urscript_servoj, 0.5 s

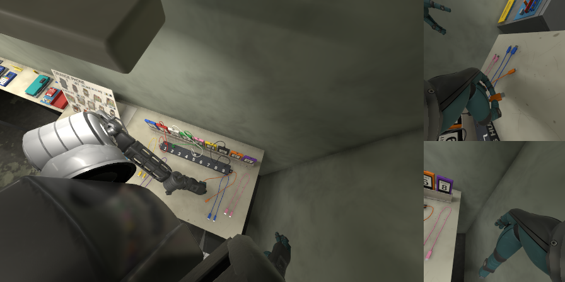R joints -54 12 4 142 5 -51 9, 251 -266 257, -1 0 -100, 100 0 -1, 96, tips 15 -12 123, 21 106 124, 4 106 125, -13 107 122. L joints -12 45 -71 107 -37 -32 26, 161 107 74, 34 17 -93, -33 94 5, 4, tips 18 -33 106, 20 -59 109, 7 -45 62, -10 -43 56. Torso joints 696. Base. Camera 191 42 972, 19 25 -95, 80 -59 0
servoj([-0.9472, 0.2180, 0.0686, 2.4768, 0.0856, -0.8981, 0.1631]) # right
rq_move(0) # right
set_thumb([0.015, -0.012, 0.123]) # right
set_index([0.021, 0.106, 0.124]) # right
set_middle([0.004, 0.106, 0.125]) # right
set_ring([-0.013, 0.107, 0.122]) # right
servoj([-0.2070, 0.7934, -1.2319, 1.8716, -0.6526, -0.5595, 0.4451]) # left
rq_move(244) # left
set_thumb([0.018, -0.033, 0.106]) # left
set_index([0.020, -0.059, 0.109]) # left
set_middle([0.007, -0.045, 0.062]) # left
set_ring([-0.010, -0.043, 0.056]) # left
set_torso([0.696])
set_base([0.000, 0.000, 0.0000])

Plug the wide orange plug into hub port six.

servoj([-0.9459, 0.2170, 0.0677, 2.4756, 0.0836, -0.8975, 0.1629]) # right
servoj([-0.3783, 0.7525, -1.1139, 1.8175, -1.2663, -0.7556, 0.7354]) # left
rq_move(255) # left
set_thumb([0.019, -0.045, 0.100]) # left
set_index([0.022, -0.045, 0.100]) # left
set_ring([-0.010, -0.042, 0.056]) # left
set_base([0.000, 0.000, 0.0004])
